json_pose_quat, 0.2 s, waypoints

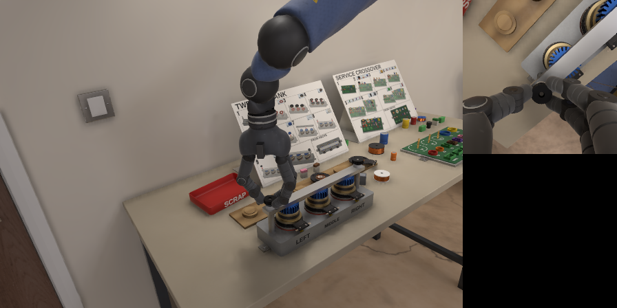R 719 154 997, 0 -1 -100, -85 -53 1, 16, tips 0 -21 176, 15 17 177, -15 19 178. Base. Camera 296 594 1382, 71 -58 -40, -66 -74 -11
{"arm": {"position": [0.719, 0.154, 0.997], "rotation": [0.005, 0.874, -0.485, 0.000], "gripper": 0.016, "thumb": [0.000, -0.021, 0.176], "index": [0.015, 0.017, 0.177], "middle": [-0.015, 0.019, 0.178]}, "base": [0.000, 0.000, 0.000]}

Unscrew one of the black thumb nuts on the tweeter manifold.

{"arm": {"position": [0.715, 0.156, 0.997], "rotation": [0.003, 0.998, -0.069, -0.001], "gripper": 0.002, "thumb": [0.000, 0.013, 0.159], "index": [0.015, -0.007, 0.166], "middle": [-0.015, -0.007, 0.166]}}
